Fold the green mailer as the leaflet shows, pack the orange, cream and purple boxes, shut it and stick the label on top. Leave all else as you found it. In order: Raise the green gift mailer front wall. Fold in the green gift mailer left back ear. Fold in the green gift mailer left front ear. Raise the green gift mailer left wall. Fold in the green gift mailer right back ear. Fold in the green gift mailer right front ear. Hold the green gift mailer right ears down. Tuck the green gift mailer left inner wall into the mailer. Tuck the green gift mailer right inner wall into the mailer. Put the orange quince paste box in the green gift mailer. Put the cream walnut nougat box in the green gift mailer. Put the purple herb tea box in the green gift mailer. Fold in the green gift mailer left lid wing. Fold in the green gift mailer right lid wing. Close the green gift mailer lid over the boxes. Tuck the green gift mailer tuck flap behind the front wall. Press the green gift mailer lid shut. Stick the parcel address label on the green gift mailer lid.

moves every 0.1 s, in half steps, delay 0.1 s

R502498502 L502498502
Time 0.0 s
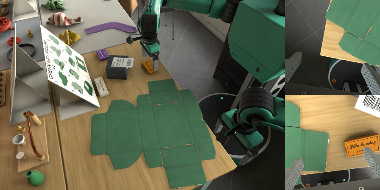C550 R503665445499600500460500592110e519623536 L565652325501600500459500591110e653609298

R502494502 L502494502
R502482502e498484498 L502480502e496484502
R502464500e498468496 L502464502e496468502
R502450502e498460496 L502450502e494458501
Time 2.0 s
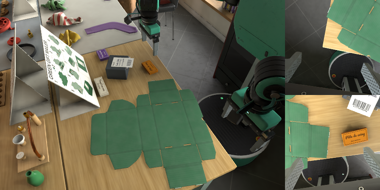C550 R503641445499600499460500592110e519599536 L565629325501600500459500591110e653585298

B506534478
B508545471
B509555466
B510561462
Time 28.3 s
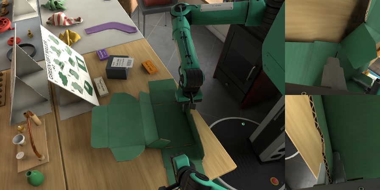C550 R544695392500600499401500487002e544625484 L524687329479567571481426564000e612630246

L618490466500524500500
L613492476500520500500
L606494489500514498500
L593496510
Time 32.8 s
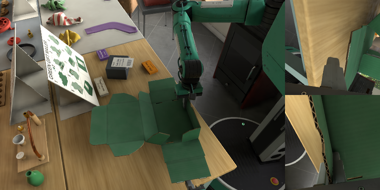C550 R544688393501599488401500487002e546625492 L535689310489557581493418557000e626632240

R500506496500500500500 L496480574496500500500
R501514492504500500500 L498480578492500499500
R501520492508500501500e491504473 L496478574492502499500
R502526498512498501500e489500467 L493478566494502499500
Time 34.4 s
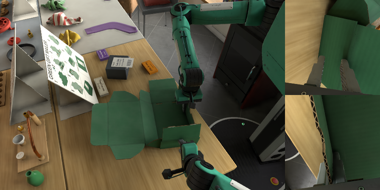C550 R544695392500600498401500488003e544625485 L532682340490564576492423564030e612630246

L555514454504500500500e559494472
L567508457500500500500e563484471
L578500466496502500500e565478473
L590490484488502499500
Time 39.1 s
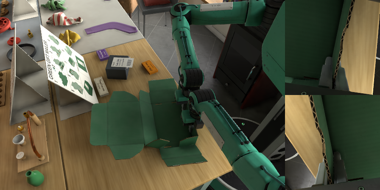C550 R543694392499600498401499489013e543625484 L547693362500600500599500513002e575620276

R506470501504496498500
R506442501
R506416501
R501404512496510498500
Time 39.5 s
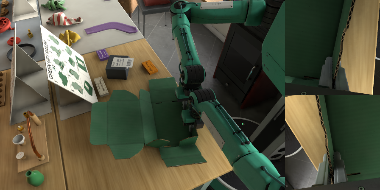C550 R543687392500600500401500487006e543622484 L548692363500600501599500512003e575620276

R491412531489526493500
R480430558479546488500e534478594 L503504492
R469454581471564485500 L510504485
R462472588466574482500 L516502480
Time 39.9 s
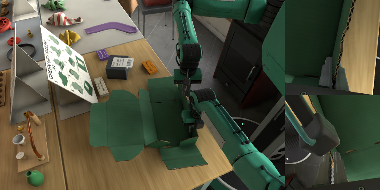C550 R541670400504599489401505511005e546615495 L548692362499600499599501513003e575619276

R459482586464578480500 L518502478
R451494567464578476500 L516502484
R441512544465576474500
R433526527463574472500e549528548
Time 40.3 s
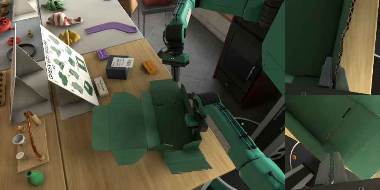C550 R531667416505592460424530558005e563619521 L550692358499600499599501513002e578619272

R429532521463572470500 L502502498
R428532518463572470500
R426532516463572470500
R426532516465570470500 L502502498
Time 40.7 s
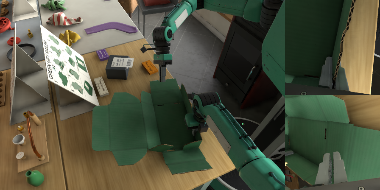C550 R515674421497577436470560574005e572625530 L550692358499600499599501513002e578619272

R424534516465568472500
R425540508472556477500
R426548496483534486500e479532472
R429552484492516495500e464534456
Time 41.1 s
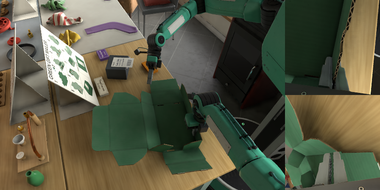C550 R499682424480563425514577562005e576632531 L550692358499600499599501513002e578619272

R436550475e461538448
R455538465e463530450
R485520454e470516461
R506506448e475504471
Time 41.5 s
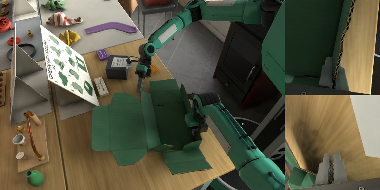C550 R487692419477562425518579559005e569639522 L550692358500600499599501513002e578619272

R517496450502500500500
R530490463506500499500
R545480477510500497500
R552466487510498497500
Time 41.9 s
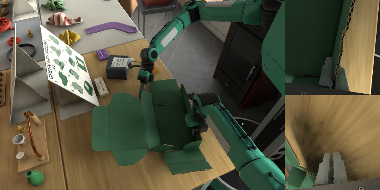C550 R491691410478564427519577561005e565638518 L550692358500600499599501513002e578619272

R554452486506494499500
R553448474502488500500
R551456455500482500500
R543474438500480498500
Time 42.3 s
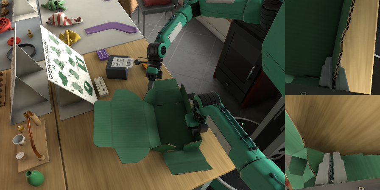C550 R502682406482567428515574565005e565632521 L550692358499600500599501513002e578620271

R532492425500480500500e463504452
R516510423500486500500
R502526428
R492534441
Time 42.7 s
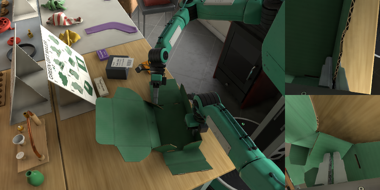C550 R507682392491567427508574567005e559632513 L550692358499600499599501514002e578619272

R490534459
R492524477
R497512492
hold
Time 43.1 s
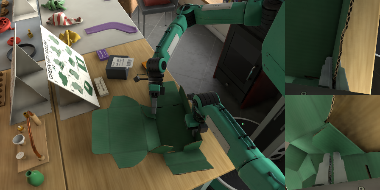C550 R505688384491567427508574567005e555637505 L550693357500600498599501514003e577619272

hold
R498500518
R496500540
R493500568
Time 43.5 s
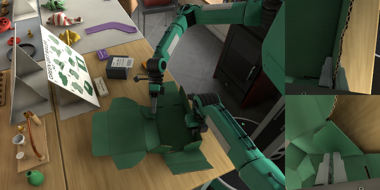C550 R505688386491567426508574567005e555637505 L550693357499600498599501514002e578619272

R493498584e531492550
R506496593500496500500
R524492591500492500500
R558492581500488500500
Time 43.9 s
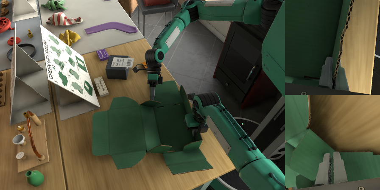C550 R505688404492567426507574567005e562636516 L550692358499600499599501513002e578620272

R585490565500482500500
R600488557500480500500
R604488557500478500500e560482557
R601488555500480500500e559476553
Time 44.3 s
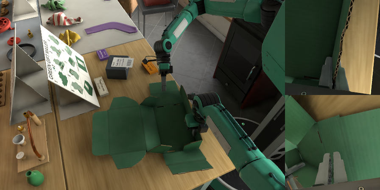C550 R522686418501567426499574567005e575634530 L550692358500600499599501513002e578620272

R601490549500482498500e559474549
R599494535500488498500
R593496518
R572498486
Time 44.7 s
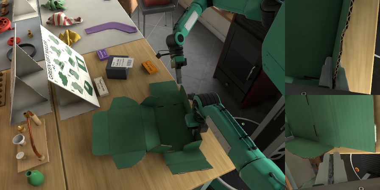C550 R542685427508567427492574567005e588628541 L550692358500600499599500513002e578620272

R551498459
R523498438
R497498433
R464498456
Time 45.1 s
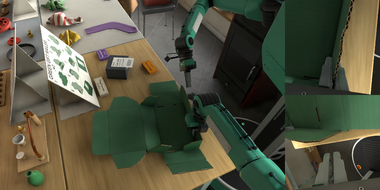C550 R550685419509567427492574567005e589629541 L551692358500600499599501513002e578620272

R441500486e463510472
R433498487e461508470
R435498469e452512461
R447498448
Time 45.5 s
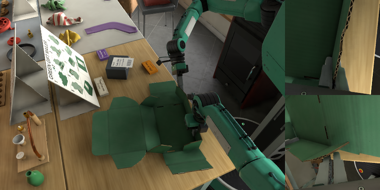C550 R538685414509567427492574567005e580632535 L550692358499600499599501514002e578620272

R463500436
R483498430500500502500
R504498426
R528498431
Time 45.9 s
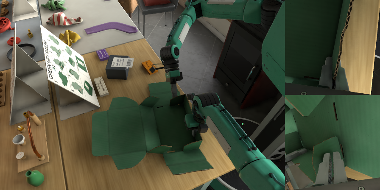C550 R532685400510567427492574567005e569636524 L550693358499600499599501514002e578620272

R543498440e473504467
R542498460e482496480
R537498478e491500489
R523498490
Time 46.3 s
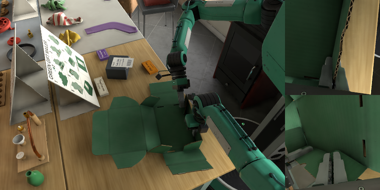C550 R539685390509567426491574567005e564636518 L551692358499600499599501513002e578620272

R510498499
R502498516
R498500534
R496500556
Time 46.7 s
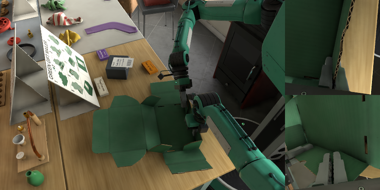C550 R541685391509567426492574567005e564636518 L551693358500600499599501513002e578620272

R492496572
R487486581504494504500
R482474576507488509500
R472452551512480519500e504464515
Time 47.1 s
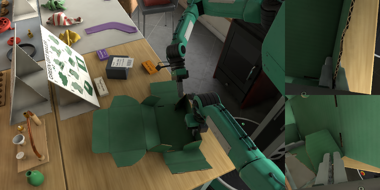C550 R538683406510568428488573567005e572634528 L550692358500600499599501513002e578620272

R467436525517474526500e479454494
R469436507519474526500
R476448501516478520500
R482460502510484515500
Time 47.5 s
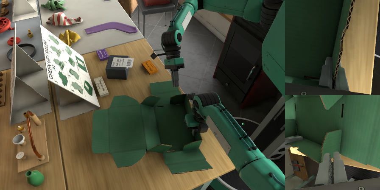C550 R532672412509578438465561571005e571626529 L550693358499600499599501513002e578620272

R488472503507490511500
R496484502505494507500
hold
R502498498
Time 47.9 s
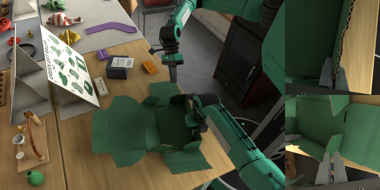C550 R529667412508581442456555571005e568622527 L550693358499600499599501513002e578620272

hold
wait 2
R495498493504490504540
R487500489509478509540
R476500481515464514540
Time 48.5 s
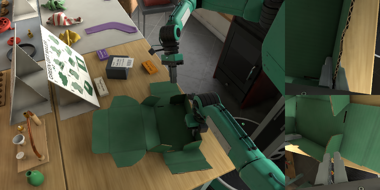C550 R529667412508582443454554571015e567622526 L550692358499600499599501513002e578620272

R466502478520452518540
R457502473526438523532
R449502470529430527500e430474400
R445502468531428527500e435466394
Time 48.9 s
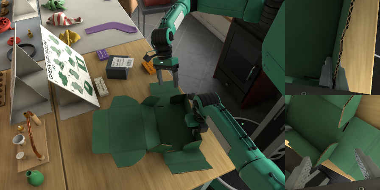C550 R522668408514590459426537556080e556621513 L550692358499600499599501513002e578620272

R443500468531426529500e443466393
R443500470531426529500e453468396
R445502472529432527500e465474410
R458518477522448520500e477490431
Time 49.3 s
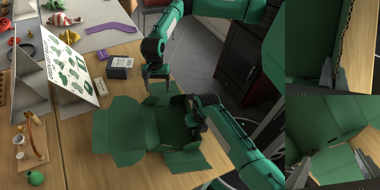C550 R509668401509599487402511514080e545614492 L550693358500600499599501513002e578620272

R473538485515466514500e487504454
R490550497507484509500
R506546501
R528524505
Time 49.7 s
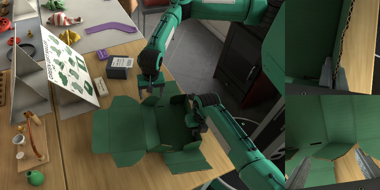C550 R503675397500600501401501487080e542613482 L550693358499600499599501513002e578620272

R542496506
R550484507
R554486506
R554490506
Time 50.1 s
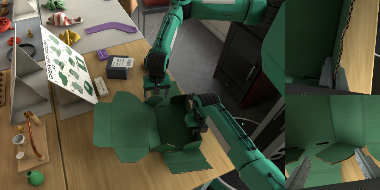C550 R510677398499600500401499487080e543615485 L551693357500600498599500513002e578620272

R554496506500500498500
R552504506
R548512507e505502513
R538514506
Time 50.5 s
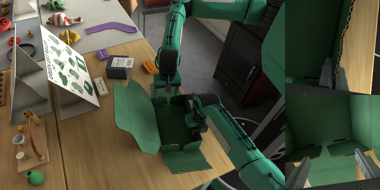C550 R521676400499600500401499487080e544615489 L551693358500600499599500513002e578620272

R530512503
R516514498
R509520495
R505520494
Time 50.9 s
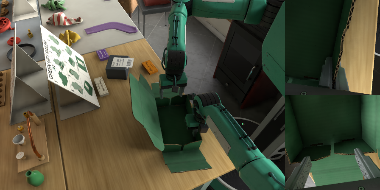C550 R526678400499600500401499487079e544615491 L551693358499600498599501511002e578620272

hold
hold
hold
L500496502504498500510
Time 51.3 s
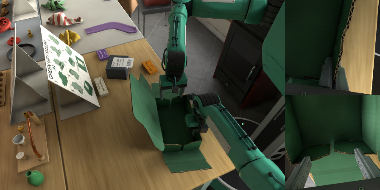C550 R526678400500600500401500487079e544615490 L551693358500600498599500512002e578620272

L500496502504498500505
L500486500
L502468500
L500440500
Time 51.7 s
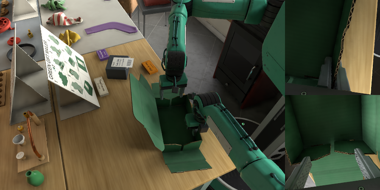C550 R526678400500600500401500487079e544615490 L551691358500600500599500512005e578619271

L502416500
L509412489504490498500e514454477
L524428468513470495500
L538452446521450492500
